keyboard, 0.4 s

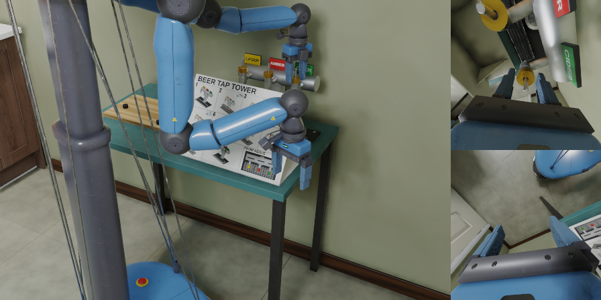R 176 783 1197, 2 100 0, -64 1 76, 94. L 245 698 1710, 0 100 0, 89 0 46, 45. Base. Camera 969, 0 50 86, 100 1 0

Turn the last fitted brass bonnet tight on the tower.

L> a1 q46
